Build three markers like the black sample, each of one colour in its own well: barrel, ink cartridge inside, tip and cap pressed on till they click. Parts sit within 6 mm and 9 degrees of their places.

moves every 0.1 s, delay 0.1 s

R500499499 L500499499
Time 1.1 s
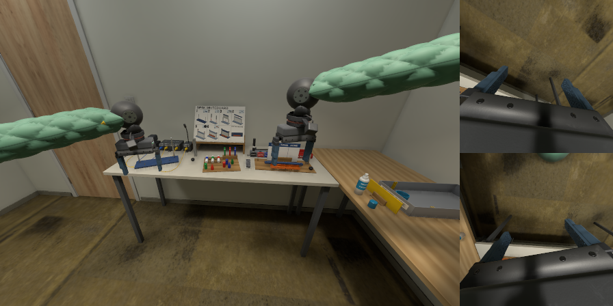C526 R552565365500600500403500477110e653478294 L417581376500600500403500477110e327542289

B501499500
B503497502
B507495504
R500499499 B511492505
L500499500 B515490506
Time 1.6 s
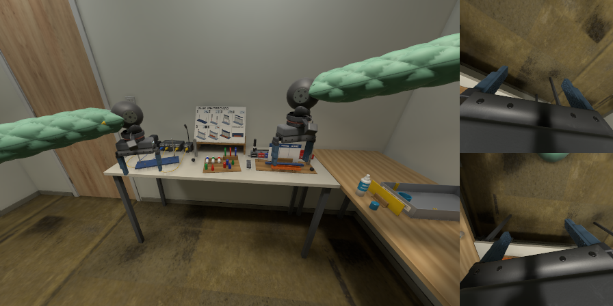C526 R552565365500600500403500477110e653479294 L417581376500600500403500477110e327543289

B518487508
B521485510
L500498498 B524482512
B527480513
B530478514
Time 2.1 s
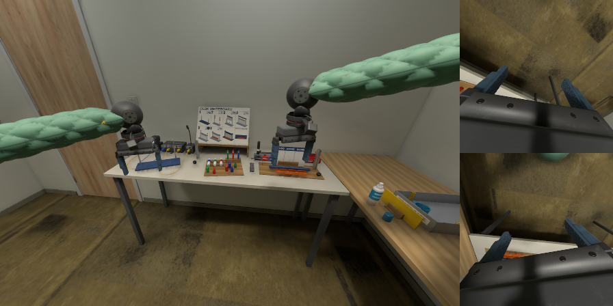C526 R552565365500600500403500477110e653479292 L417581376500600500403500477110e327543288

B532477515
B534475516
B536474517
B538473518
B539472518
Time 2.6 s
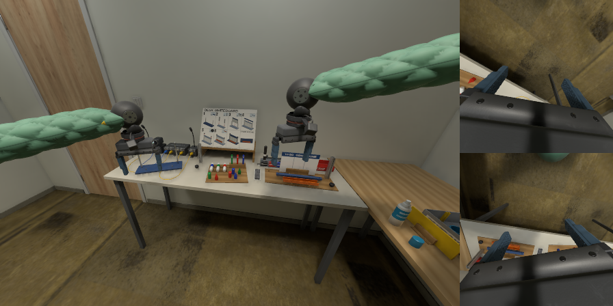C526 R552565365500600500403500477110e652478291 L417581376500600500403500477110e327543288

B539472518
B540472519
B541471520
B540471519
B541470519
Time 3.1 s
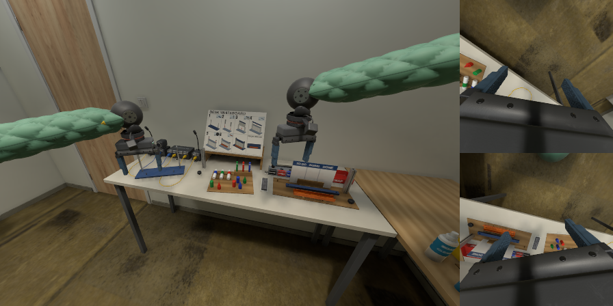C526 R552565365500600500403500477110e653479294 L417581376500600500403500478110e327542289

B539472518
B538473517
B536474517
B534475516
B532477515
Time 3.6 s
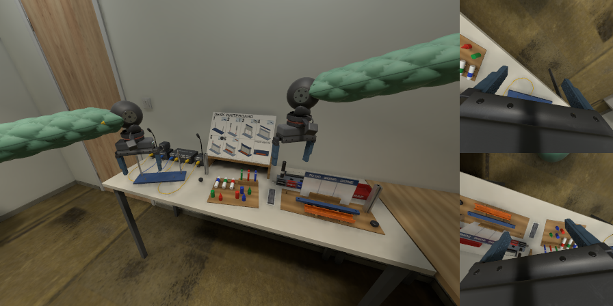C526 R552565364500600500403500477110e652478291 L417581375500600500403500478110e327542287

B530479514
B527480513
B525482512
B521485510
B518487508
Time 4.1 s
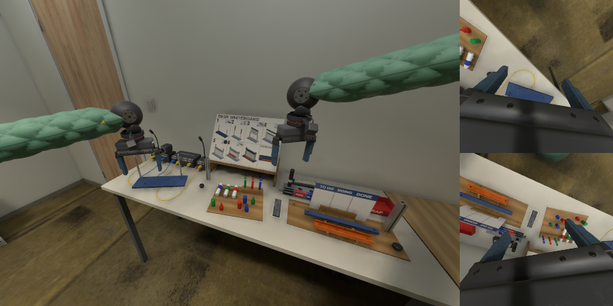C526 R552565364500600500403500477110e653478293 L417581375500600500403500477110e327542288

B514489507
B510492505
B507495504
B504498502
hold
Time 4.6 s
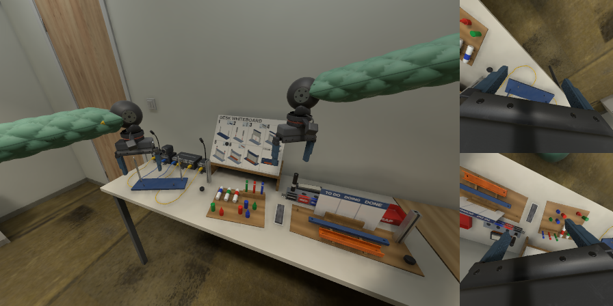C526 R552565364500600500403500477110e653478293 L417581375500600500403500478110e327542288

hold
hold
hold
hold
hold
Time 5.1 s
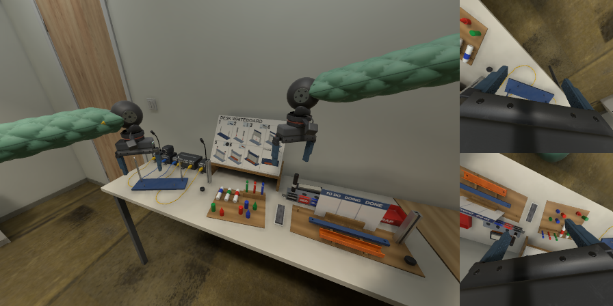C526 R552565365500600500403500477110e653479294 L417581376500600500403500477110e327542289

R501498499
R502498499500501500500
R504497499500502501500
R506497500500502501500
R508497500500503501500
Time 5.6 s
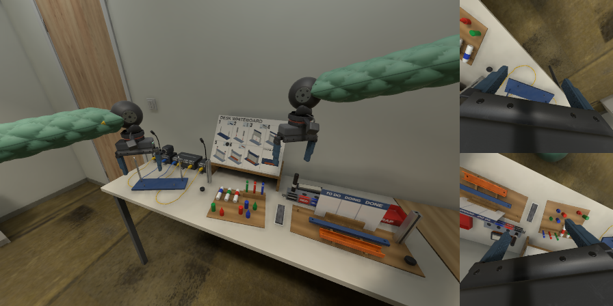C526 R553564365499600500402499479110e654479293 L417581376500600500403500477110e327542289

R509497501500503501500
R510496501501504502500e503502497
R512496501501505502500
R513495501500505502500
R514496501500505502500
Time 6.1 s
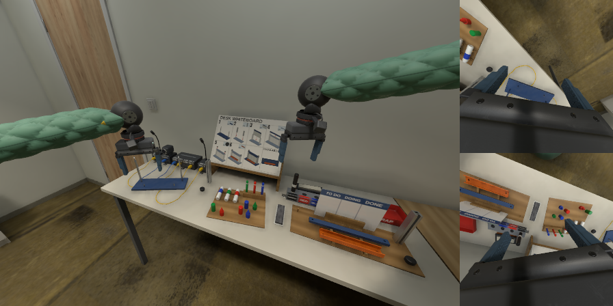C526 R559564366496600500401496486110e659482289 L417581376500600500403500477110e327542289

R516496502500506503500
R518497502500506503500e509509494
R518497501499507503500
R518497500499507503500
R518498501499507504500
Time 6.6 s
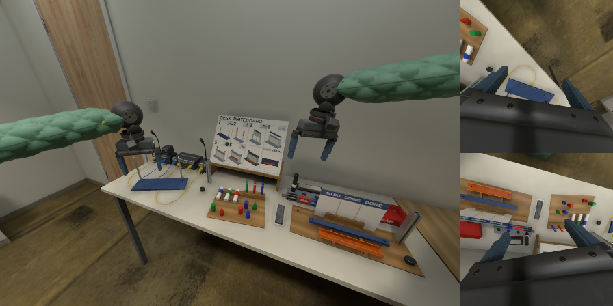C526 R567563367491600500400491496110e666489283 L417581376500600500403500478110e327543289

R520499501499507504500e512515493
R520500501499508504500e511514492
R519501501499508505500e511517493
R519502500499508505500
R519503500498507505500
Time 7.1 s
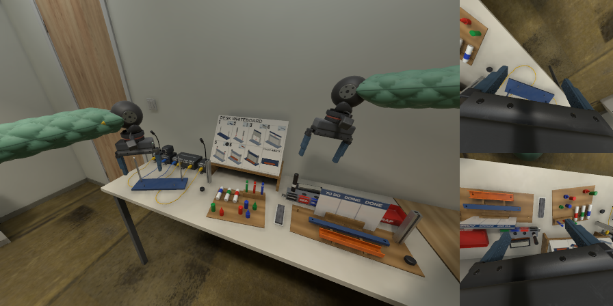C526 R578563369481598500402481512110e674500277 L417581376500600500403500477110e327542289

R518505500497507506500
R516506501497507506500
R515507501498507506500
R513508500497507506500e510528500
R511510500496507506500e510530502
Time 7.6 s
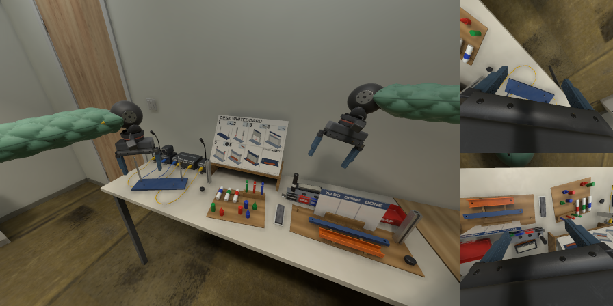C526 R587567370470595499408471525110e682515271 L417581376500600500403500477110e327543289

R509511501496506506500e509531504
R507512502496505507500e508534506
R505513502496505507500e507537508
R502514503495505507500e506541512
R499514503495504507500e504543515
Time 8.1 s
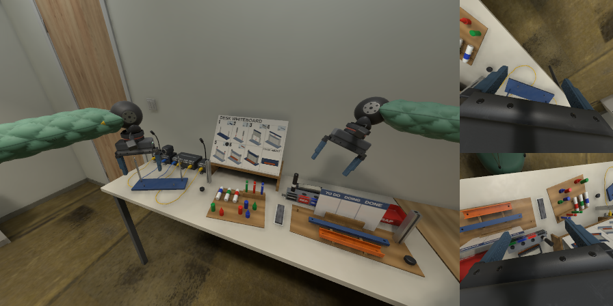C526 R591574372458591495415463537110e687531271 L417581376500600500403500477110e327543289

R495515504495503506500e503546518
R491514504495502506500e501550522
R488514505495501506500e499551525
R486514505495501506500e496548527
R483514506494500506500e495548528
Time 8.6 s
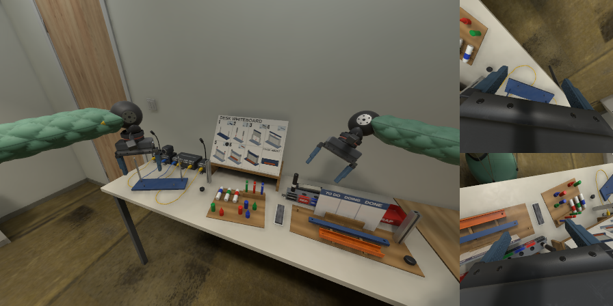C526 R588583375447584489422457545110e688549277 L417581376500600500403500478110e327543289

R480512506494500505500e492546531
R477511507495499504500e489541533
R474509507495498504500e486536535
R471508507495498504500e483534537
R469507506495497503500e482529537
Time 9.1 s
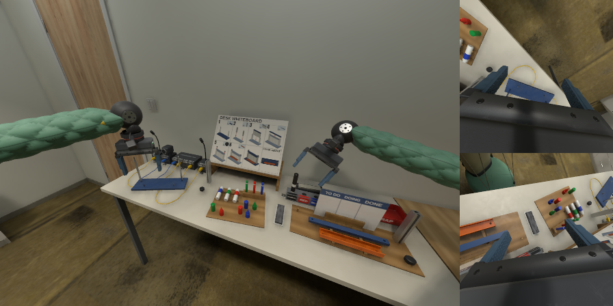C526 R576589379440577479425455548110e684567289 L417581376500600500403500478110e327543288

R468506506495497502500e480526538
R467504506495497502500e478522539
R466503505495496501500e478519537
R465501504496495500500e476516538
R464500504496495499500e475510539
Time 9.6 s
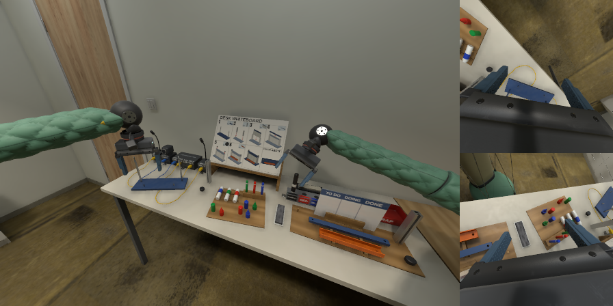C526 R561593383439573469424457548110e676578306 L417581376500600500403500478110e327542288

R464499503496496499500e474508538
R463497503497496498500e473505538
R463496502497495498500e471503538
R464495501498495497500e471500536
R464495499498495497500e471497535
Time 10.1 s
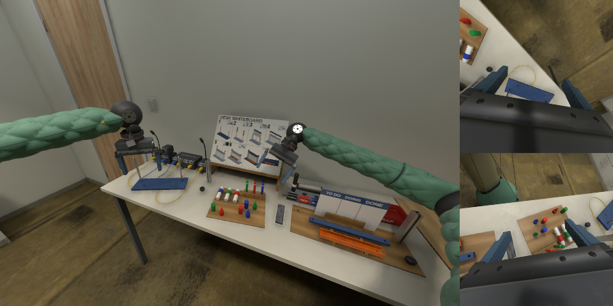C526 R540592385445572458418463543110e664580324 L417581375500600500403500478110e327542288

R466495499498495496500e470494534
R467494499499495496500e471491532
R468493498499496495500e470490531
R469493497499496495500e469489530
R471492497500496495500e471488527
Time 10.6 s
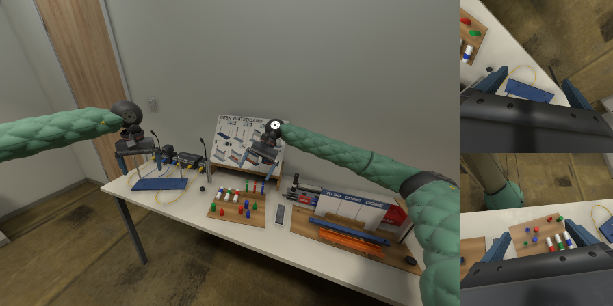C526 R525590385454574452412470537110e651575340 L417581375500600500403500478110e327542288

R473493497501496494500e472485525
R475493496501497494500e471486524
R475492496500497494500e472486522
R477493496500497494500e473485520
R480494496501497495500e475483518 Le502501504
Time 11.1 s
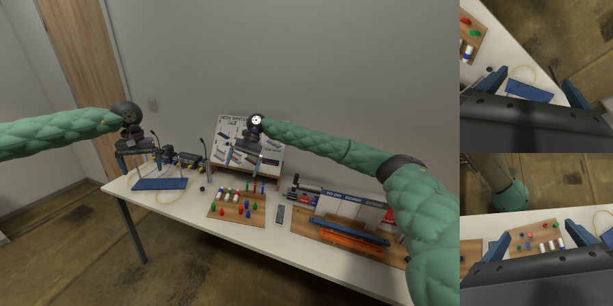C526 R509587384467579448407481531110e638568351 L417581375500600500403500478110e327543288

R481494496502497495500e475483517
R483493497502498495500e476486515
R484493497501498495500e476485514
R486494497501499495500e479486512
R488495497501499495500e479486511
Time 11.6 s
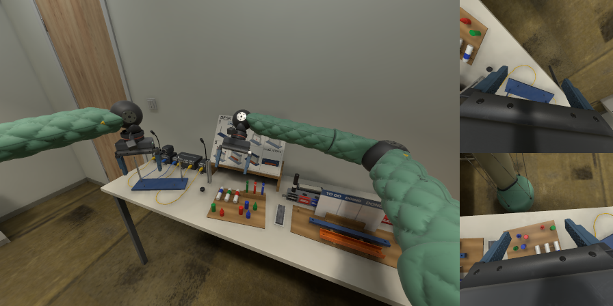C526 R500585383477583449404489526110e628557358 L417581375500600500403500478110e327542288

R489494497502499496500e480486510
R490496497502499496500e482491509
R491495497501499496500e484492508
R493496497501499497500e485492507
R494496498501499497500e486491506
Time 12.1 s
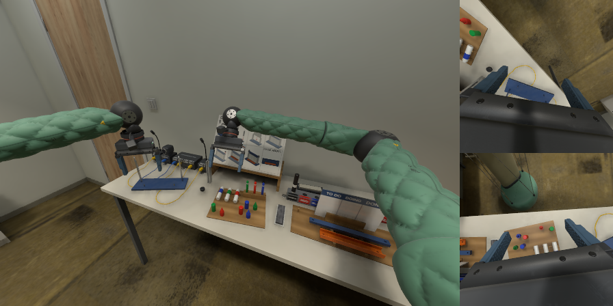C526 R495583382485585450403497524110e621550362 L417581375500600500403500478110e328542288

R496497499
R496497498501500498500
R497497498
R498497498501500499500
hold
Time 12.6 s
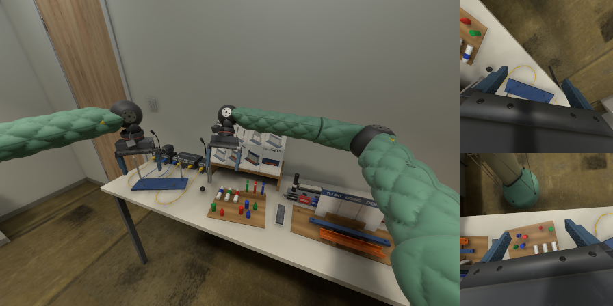C526 R492582381488586451403500524110e617546363 L417581375500600500403500478110e328542288

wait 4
R501498499
hold
hold
R502504501500500500460
R505512505500500500460e497505502
R509524512499500499460
R512534517499500497460
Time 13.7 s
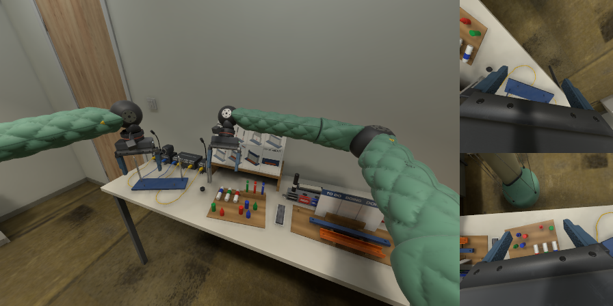C526 R493584382488587452403500524094e617546363 L417581375500600500403500478110e328542288

R514541519498500493460
R515541521497499491476
R515541522496499490500e482516509
R514541523497500489500e478512510
R514541523497500488500
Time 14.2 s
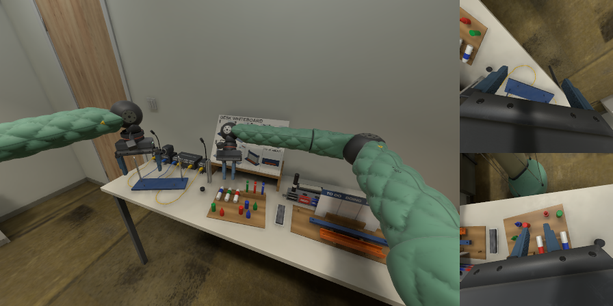C526 R500605393499585447403513523029e614554365 L417581375500600500403500478110e328542287

R513539523497500490500
R512540522498500493500
R511539518499500496500
R509529510500500498500
R506518503e491509503
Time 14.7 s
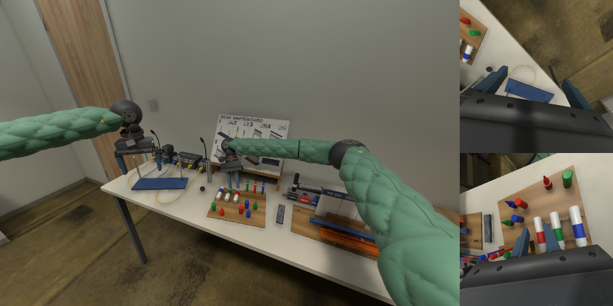C526 R507627405511581442407529522029e606562369 L417581375500600500403500478110e328542287

R504508500
hold
hold
hold
hold
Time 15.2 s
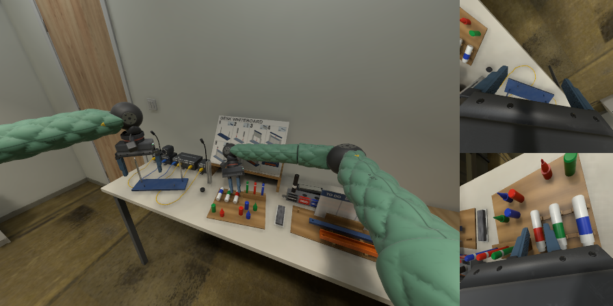C526 R508634406512581443407529522029e606565369 L417582375500600500403500478110e327542287

hold
hold
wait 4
R502505499
R503511498
R505514498
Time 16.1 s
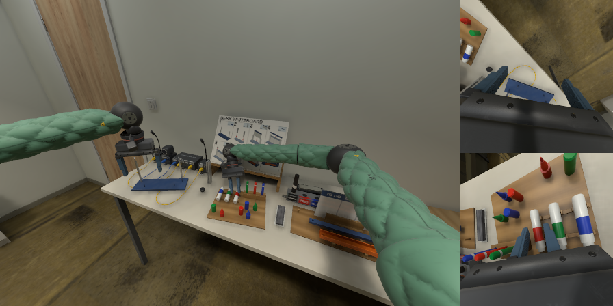C526 R509635406512581443407529522029e606565369 L417582375500600500403500477110e328542287

R505512498
R503506499
hold
hold
R500499499500500500484
hold
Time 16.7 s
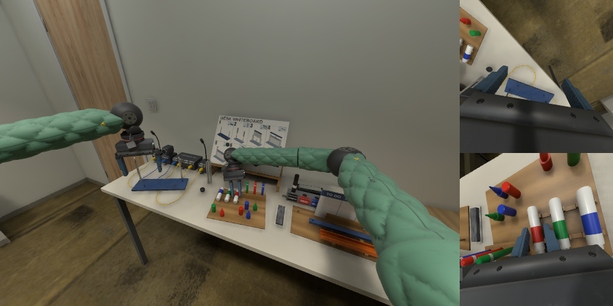C526 R510640406512581443407529522029e607568368 L417582375500600500403500478110e328542287

hold
hold
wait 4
R501489499
R501478498
R502462496e499484501
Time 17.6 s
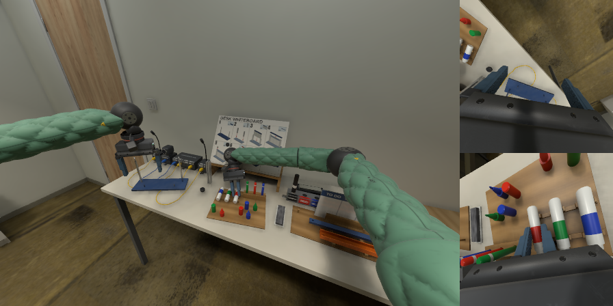C526 R510638406512581442407529522020e607567368 L417582375500600500403500478110e328542287

R505450492
R512447483503501498500
R521455473508502496500
R532473467517503492500
R543489464525505488500e545476475
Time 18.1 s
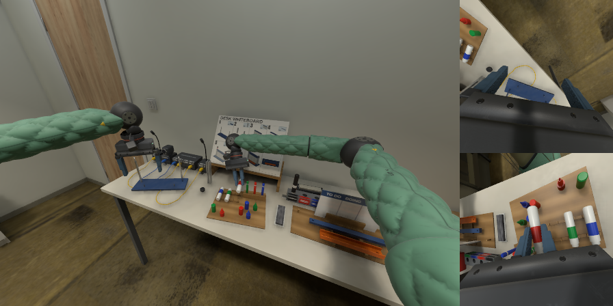C526 R515616399514584447408530525020e617556364 L417582375500600500403500478110e328542287

R552503466531507486500
R555510473534508485500
R559513480536508484500
R562512488536507483500
R563507497535507484500e532501473
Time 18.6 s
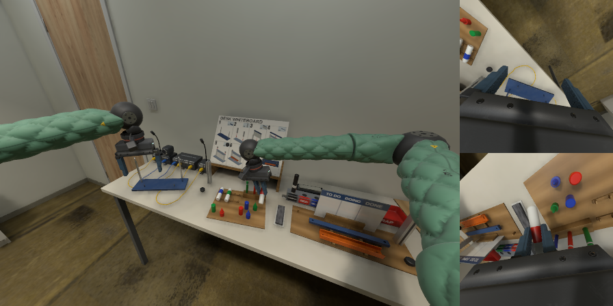C526 R538617385530595490419531550020e642547348 L417582375500600500403500477110e327542288

R567503505536508483500e530503473
R566497514536508483500e527507475
R566493521534507484500e525509475
R562488528527506487500e524505475
R557488531519504491500e520504476
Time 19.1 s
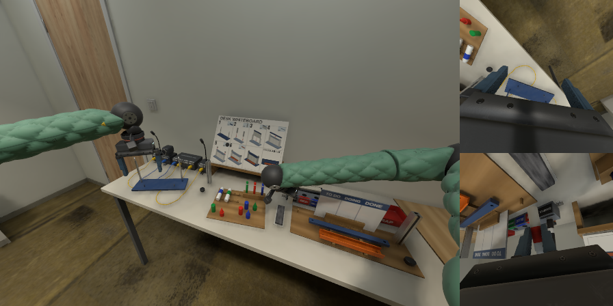C526 R575619389560567543436508576020e659549332 L417582375500600500403500477110e327543288

R547494531510502494500
R537500528504501497500
R521508518
R508511508
R501507502
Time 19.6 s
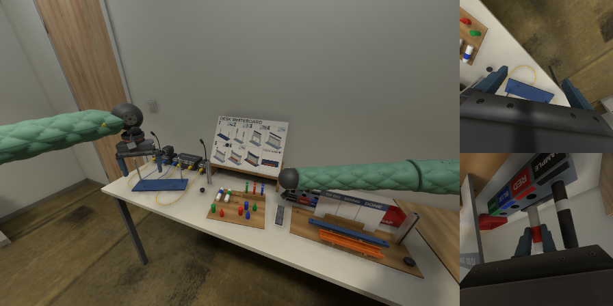C526 R597619403567553551439500580020e668552321 L417583376500600500403500478110e327543288

R500502500
hold
hold
hold
R499498499
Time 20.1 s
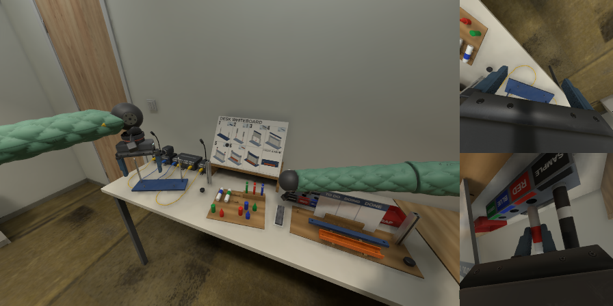C526 R597621404567553551439500580020e668553321 L417583375500600500403500478110e327543288

R498498499
R497497499
hold
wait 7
R500502499
R500506499
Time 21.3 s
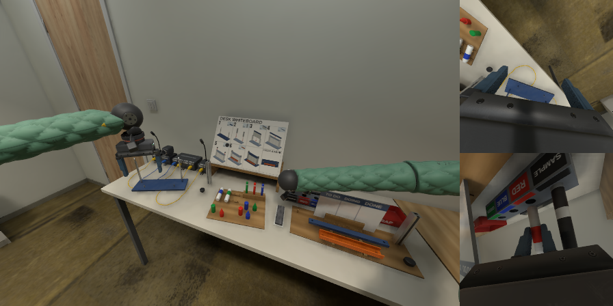C526 R597621404567553551439500580020e668553321 L417583375500600500403500478110e327543288

R500510498e494501508
R499511499e493501509
R499515499e494503509
R499518499e493506510
R499515499e493503510
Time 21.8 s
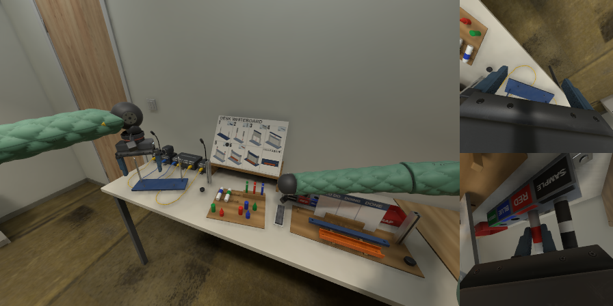C526 R597627404567553551439500580020e667554323 L417582375500600500403500477110e327543288

R500510499
R500504498
hold
hold
hold
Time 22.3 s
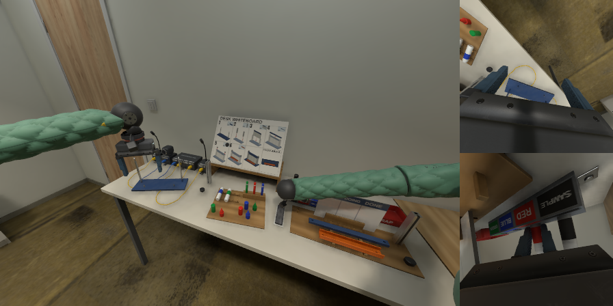C526 R597632403567553551439500580020e666555324 L417582375500600500403500478110e327543288

R499498499501500500510
hold
hold
R500498499
R498494498
R495487496
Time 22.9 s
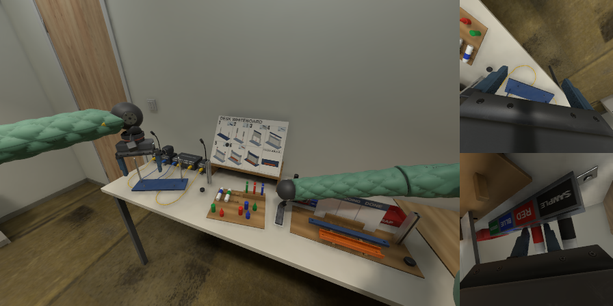C526 R597632403567553552439499580030e666555324 L417582375500600500403500477110e327543288

R489478492
R483469487
R470468484498499501500e486488516
R454478483494498503500e477486528
R441490484487495508500e471489533
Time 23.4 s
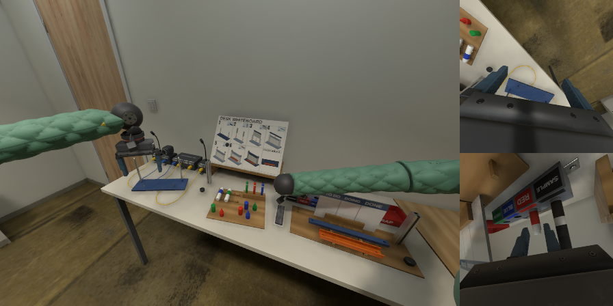C526 R589621399567554552439500579030e664552326 L417582375500600500403500478110e327543288

R436501487479492513500e470493531
R433507491473490517500e471496529
R430509494470488520500e469498529
R430509498469488520500e470502529
R431507501469488521500e467504529
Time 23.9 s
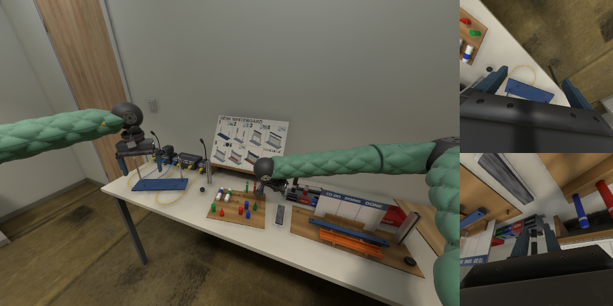C526 R556622393543584533426512566030e651548340 L417582375500600500403500478110e327543288

R431507505469488521500
R433505509469488521500
R432503512469487521500
R434501515469488522500e449525533
R438501519472489520500
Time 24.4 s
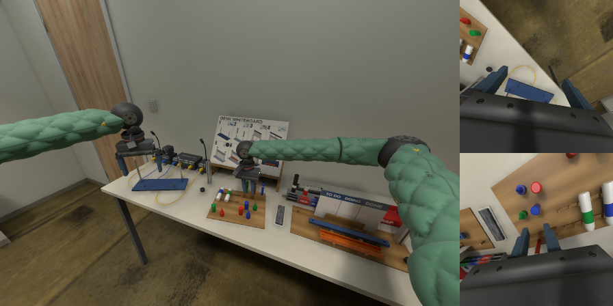C526 R520625397507599485409513540030e632553356 L417582375500600500403500478110e327543288

R440501523476491517500
R447504524483493512500
R456510524491496507500e443521522
R471515519e457513515
R486516509
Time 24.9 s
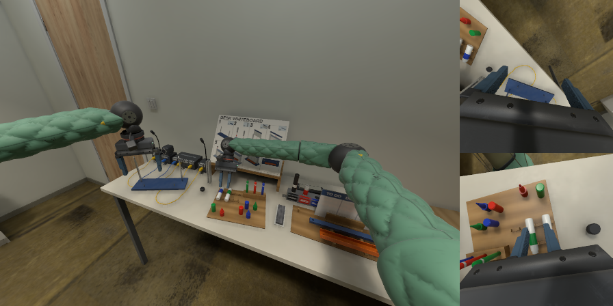C526 R491627408488585449403500523030e605565369 L417582375500600500403500478110e328542287

R497513503
R502505501
hold
R502500499500500500500
R501499500
